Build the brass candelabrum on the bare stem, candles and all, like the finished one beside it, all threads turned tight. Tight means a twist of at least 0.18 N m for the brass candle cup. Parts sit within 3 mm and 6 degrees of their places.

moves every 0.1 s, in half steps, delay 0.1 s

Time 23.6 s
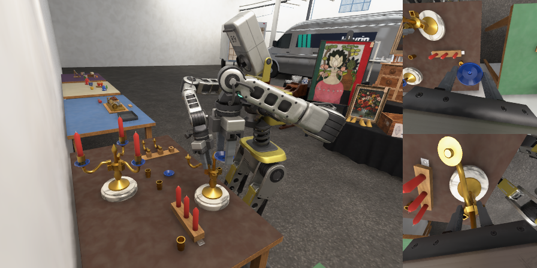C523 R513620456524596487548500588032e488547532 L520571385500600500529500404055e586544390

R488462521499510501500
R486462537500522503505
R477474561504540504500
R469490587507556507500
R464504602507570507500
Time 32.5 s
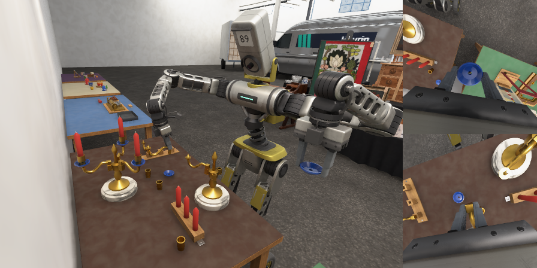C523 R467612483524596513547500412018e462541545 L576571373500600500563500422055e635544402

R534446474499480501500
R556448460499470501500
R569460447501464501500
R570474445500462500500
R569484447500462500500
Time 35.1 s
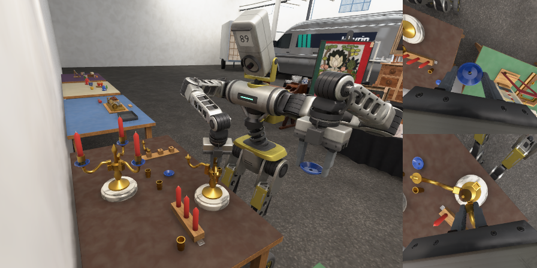C523 R520613446499596527600500502018e492544496 L576571373500600500563500422055e636544402

R500510500499498499500
R500510500
R500510500
R500510500
R500512500
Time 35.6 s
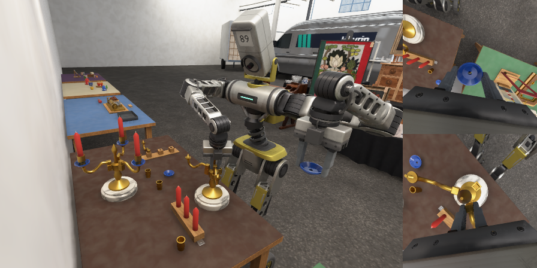C523 R520616446499596526600500503018e491545495 L576571373500600500563500422055e635544402

R500516500
R501518501
R501510501
R501510501
R501510501
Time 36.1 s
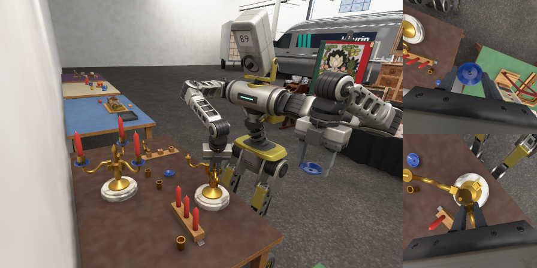C523 R519619446499597526600500503018e491547495 L576571373500600500563500422055e635544402

R501510501
R501510501
hold
hold
R500498500
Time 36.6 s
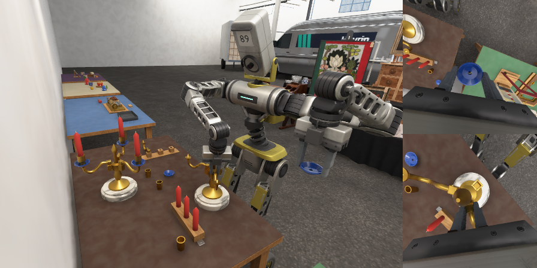C523 R519621446499596526600500503018e492548495 L576571373500600500563500422055e635544402

hold
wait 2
R500500500500500500514
hold
hold
R501486496
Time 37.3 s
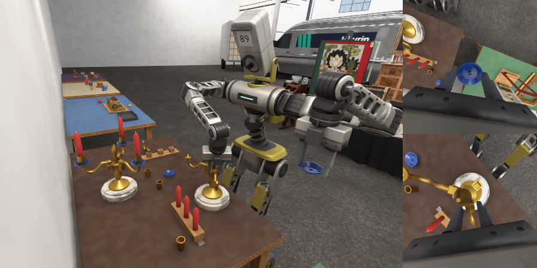C523 R519621446499596527600500503032e492548495 L576571373500600500563500422055e635544402

R501466493500502500505
R497438497500508500500
R490416507500518500500
R479408524500526500500
R462412541500530500500
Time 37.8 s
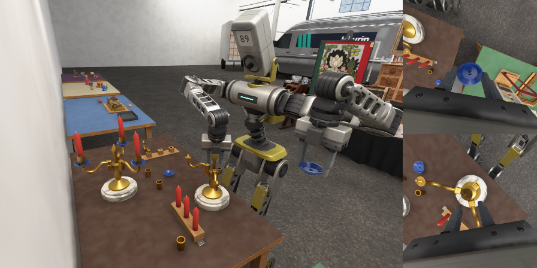C523 R518607446502597526600500494037e491542497 L576571373500600500563500422055e635544402

R448428556500534500500
R440448567503536500500
R436466572503538500500
R436480572501538499500
R439492569501538499500
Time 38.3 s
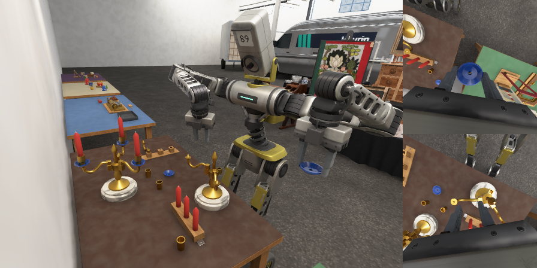C523 R504591463510596524592500462037e476531515 L576571373500600500563500422055e636544402

R441496566501538499500
R441500563501538501500e470492582
R443500562501538501500
R446500559501538499500
R447500557501538499500
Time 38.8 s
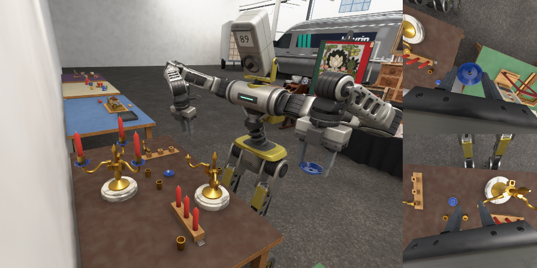C523 R488591481519596519573500432037e466529538 L576571373500600500563500422055e635544402

R447502557500538500500
R447500557500538500500
R447500557503538500500
R447500554503538500500
R448500553500538500500
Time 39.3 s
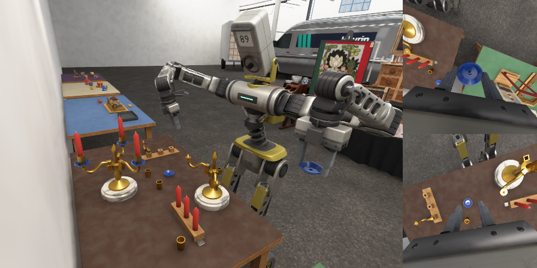C523 R474591496525596512544500410037e463532560 L576571373500600500563500422055e635544402

R448500556500538500500e508506566
R448500556500538500500
R448500553500538500500
R447502554503538500500
R446502556503538500500
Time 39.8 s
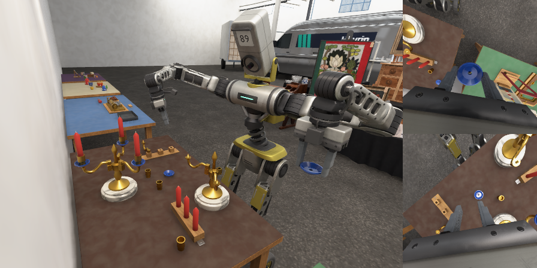C523 R460591511528596502509499400037e465535578 L576571373500600500563500422055e636544402

R446500556500538500500
R446502556500538500500
R444508557500538500500
R443516556500538500500
R444528554500538500500
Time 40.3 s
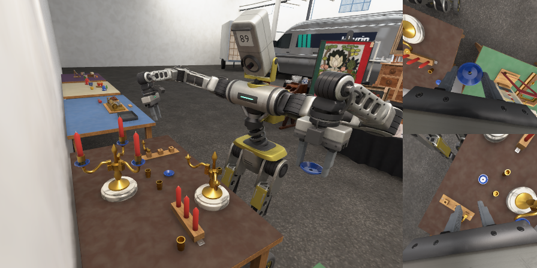C523 R443593528527596491469500405037e470542592 L576571373500600500563500422055e636544402

R447538554500538500500
R451554550500538500500
R454568544501538501500
R462582536503538500500e504516510
R468594530500538500500e503514506
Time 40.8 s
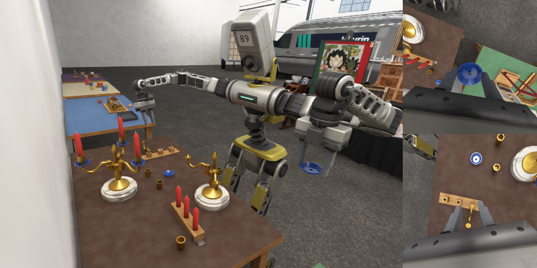C523 R431609541523596482438501422037e473547597 L576571373500600500563500422055e636544402

R475602523500536500500e500522503
R482606516500534500500
R487602510500530500500
R493594504499524501500
R497574503500516503500
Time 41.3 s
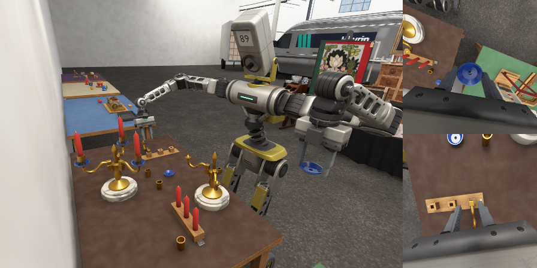C523 R426634545518596476419501442037e472552596 L576571373500600500563500422055e636544402

R499554501501508501500
R500530500500504500500
hold
hold
hold
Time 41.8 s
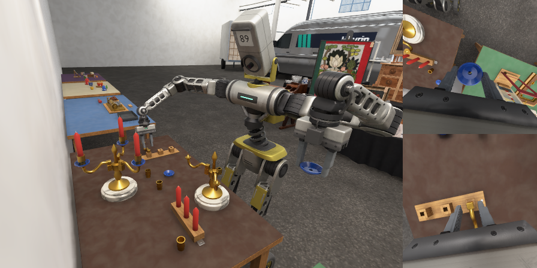C523 R426644545516596475415500447037e470556594 L576571373500600500563500422055e636544402

hold
R500516500
R501534499501500501500
R501538499
R500532500
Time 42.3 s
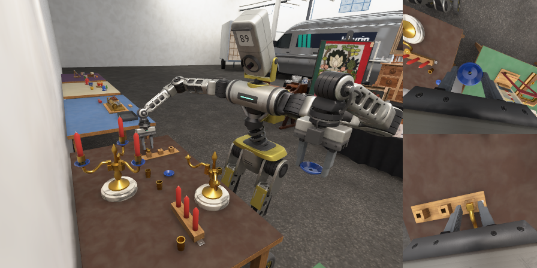C523 R426649545515596476415500447037e469557591 L576571373500600500563500422055e636544402

R500518500
R500506500
hold
R500500500500500500464
hold
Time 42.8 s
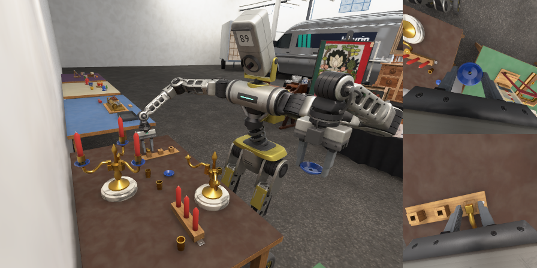C523 R426652545515596476415500447022e468558590 L576571373500600500563500422055e636544402

hold
hold
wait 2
R500492500503500503500 L486506511
R499482499504500504500 L469514526500502500500
R499476499 L450524540500506500500
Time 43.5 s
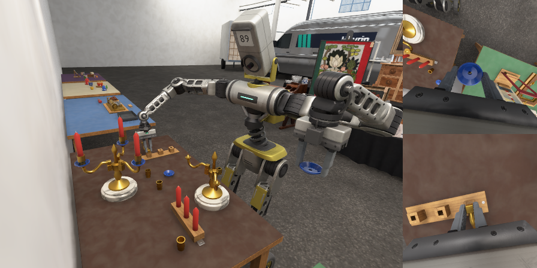C523 R426651545515596477415500447018e469558591 L575571374500600500563500422055e635544402

R500472500501500501500 L434530553500508500500
R500470500 L426534562500508500500
R504468499500494500500 L424536563501508501500
R521460493500482500500 L423536565501510501500
R541452487501468501500 L423536565501512501500e443486487
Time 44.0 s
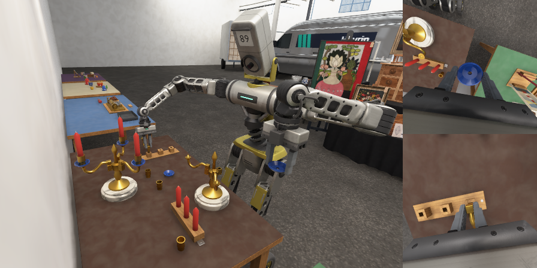C523 R427643545514597478417500444018e471555595 L556581390501600500557500418055e623542398

R565450477500450500500 L423536565501512501500e436486488
R584452468501436499500 L424534563499512501500e428486491
R594456466501424499500 L423536562499512501500
R597460466500416500500 L423538562501512501500
R596464468500410500500 L424542563501510501500
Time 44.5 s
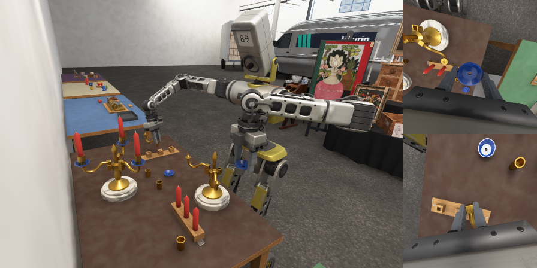C523 R448630537523597490459500409018e473552599 L535591408500600500548500412055e603540396

R592466466500408500500 L430548557500508500500
R587470468501406499500 L445562545500508500500
R583472466501406499500 L464570532501506501500e453520505
R577472464500408500500 L482560516500504503500
R573470462500408500500 L496540504
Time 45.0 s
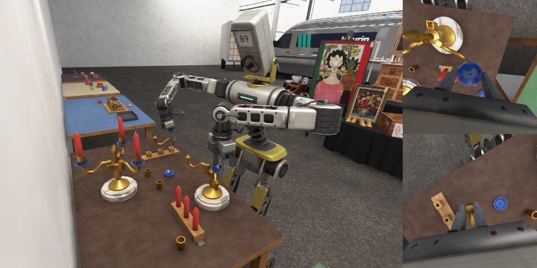C523 R471622528523597512544501410018e468549589 L520606420501600500541500409055e588544397

R569472461499406499500e472476425 L500520500
R565472457499406499500e475472414
R562472454500408500500e478474408
R559474451500408500500e486474397
R557474447500408500500
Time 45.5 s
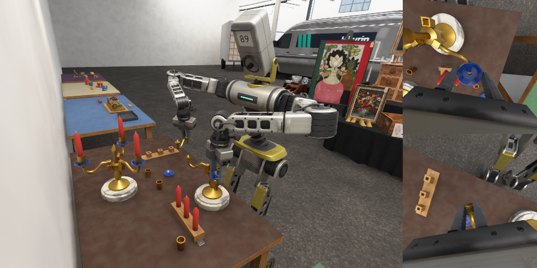C523 R489615517505597526597500478018e461543565 L520610421500600500541500409055e588545397

R556472443499408499500
R554472439499408499500
R552472436499408499500e523466396
R551472430500408500500e530462401
R553472426500406500500e534474408
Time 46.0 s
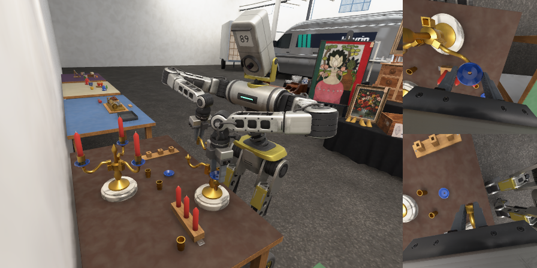C523 R503607500484596521579500561018e465535536 L520610421500600500541500409055e588545397

R553472420499406499500e537482419
R553472414499408499500
R555476409500410497500
R555482406501412499500
R551498405499418499500
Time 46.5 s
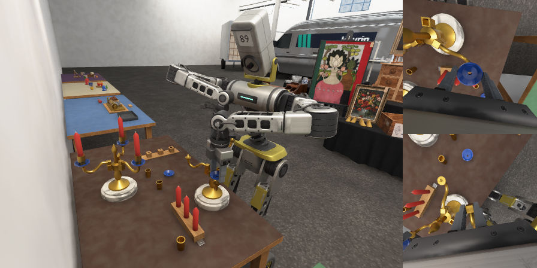C523 R517601480474597504513500599018e474532518 L520610421500600500541500409055e588545397

R544514409499428499500
R527538426499440499500
R511554446499452499500
R500554472499470499500
R497540492500488500500
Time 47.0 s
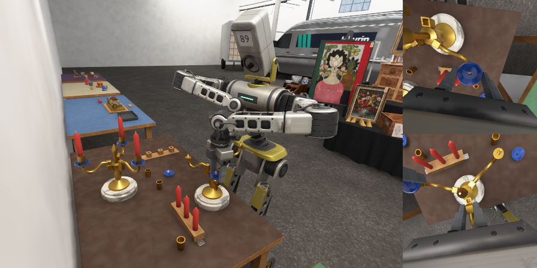C523 R526609457477597487450500587018e481540505 L520610421500600500541500409055e588545397

R499522499500496500500
hold
R499500501501500499500
R499498501
hold
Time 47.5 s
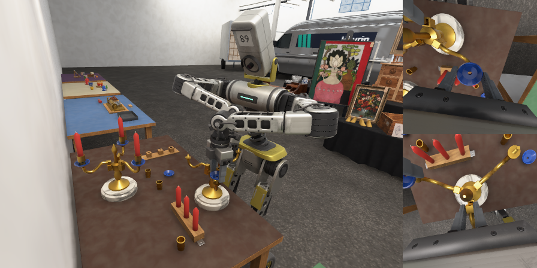C523 R526613457478597486447500585018e481541505 L520610421500600500541500409055e588545397

hold
R499500501
R497506500
R497510500
R500510500
R501510501
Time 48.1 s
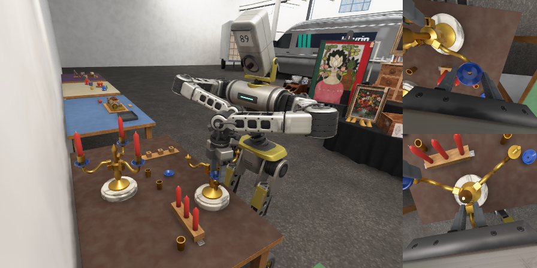C523 R525615457478597487447500585018e481542505 L520610421500600500541500409055e588545397

R500510500
R500510500
R500510500
R500512500
R500510500
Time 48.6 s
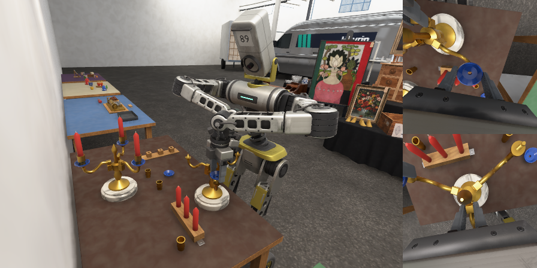C523 R525618457478597487447500585018e481544505 L520610421500600500541500409055e588545397

R500510500
R500510500
R500510500
R500510500
R500510500
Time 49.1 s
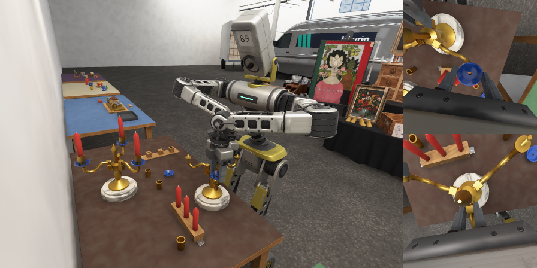C523 R525621457478597487447500585018e481546504 L520610421500600500541500409055e588545397

hold
hold
hold
L500504500
L500510500
L501512499
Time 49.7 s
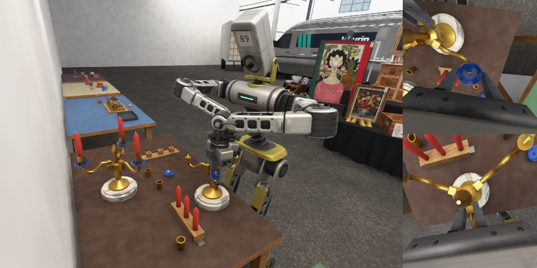C523 R525622457478597486447500585018e481546504 L520611421500600500541500409055e588546397

L501510499
L500510500
L499512501
L500512500
L500510500
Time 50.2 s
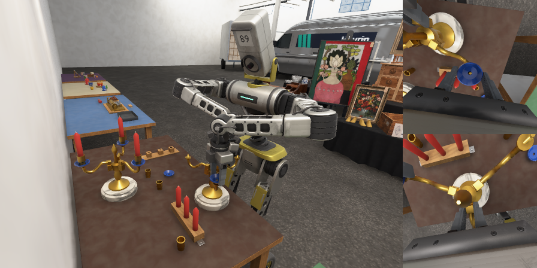C523 R525622457478597486447500585018e481546504 L520614421500600500541500409055e587547397

L500510500
L500510500
L500510500
hold
hold
R500498500 L500500500
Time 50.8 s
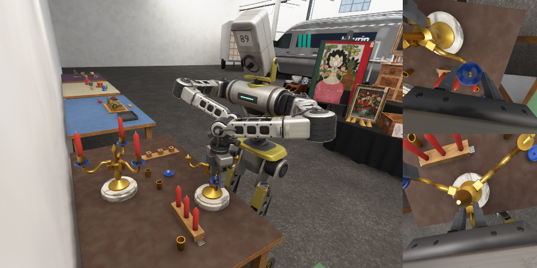C523 R525622457478597487447500585018e481546504 L520616421500600500541500409055e587548397

hold
hold
hold
R500500500500500500514 L500500500500500500517
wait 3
R500498500
R503484503 L500488500
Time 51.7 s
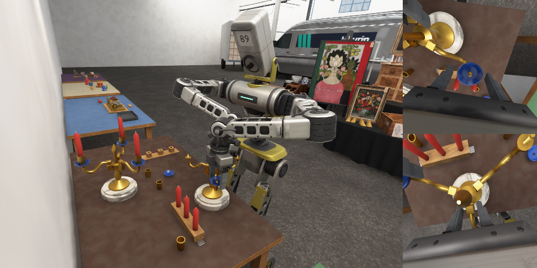C523 R525622457478597487447500585032e481546504 L520616421500600500541500409072e587548397

R507464507500500500540 L499474499
R502440513501500499540 L503458491
R493422521503500497530 L510450481
R478424543501500496500 L519454466
R463438567501500496500 L526464450
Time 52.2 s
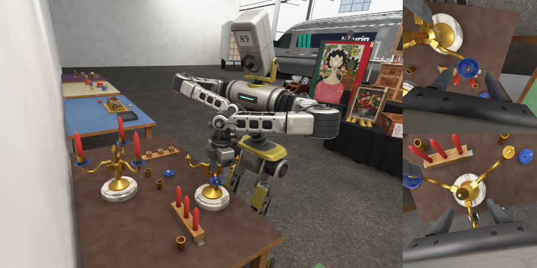C523 R525607461479597487447500585076e477537510 L521607418500600500541500409072e591544396

R452462584504500496500 L530472443501500499500
R445482591504500496500 L530474443
R437494590504500496500 L524480456
R430500586506502494500 L517486472e516488501
R420502576506502491500 L507494484e507490501
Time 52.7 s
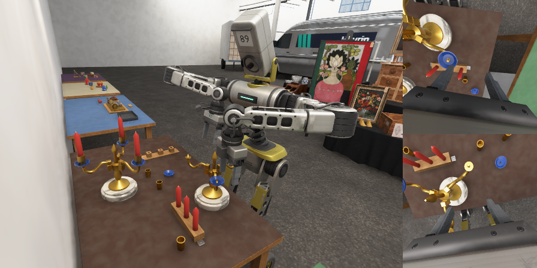C523 R510600483484598490447500585076e464536539 L529600404500600501541501409072e601543396

R409502562504500493500
R400502545506500494500 L500500500
R396504532506500494500e501514596
R397516520506500494500e504516571
R401532513506500494500
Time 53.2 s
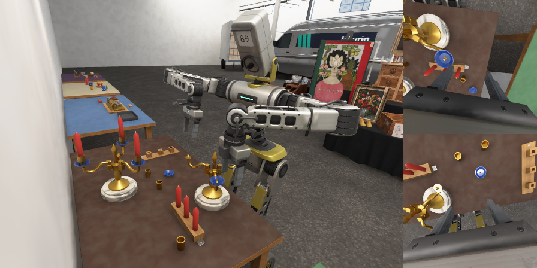C523 R485601497491599493447501585076e462542568 L529599403500600501541500409072e601542396

R417558508506500494500
R434582505504500496500
R455598503504500496500
R469606503503500494500
R480608500501500496500
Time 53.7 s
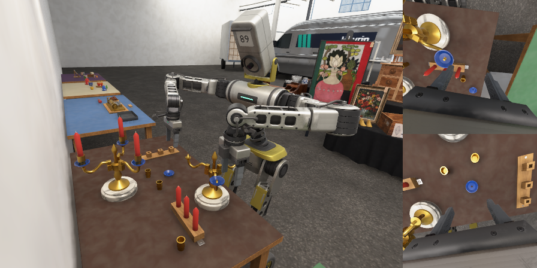C523 R467618499496600498448500585076e461550571 L529599403500600501541500409072e601543396

R486608500503500497500e497540477
R493604502e498538476
R497594500500500497500e500536477
R500572500500500497500
R500550500
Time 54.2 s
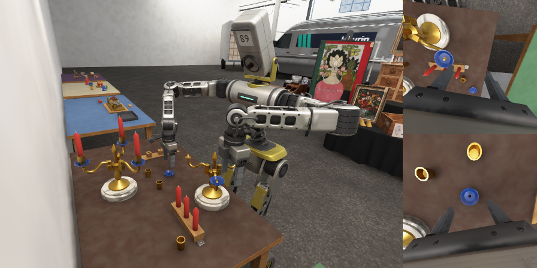C523 R464646499500600500448500585076e461561565 L529599403500600501541500409072e601543396

R500526500
R500508500
hold
hold
R499516499
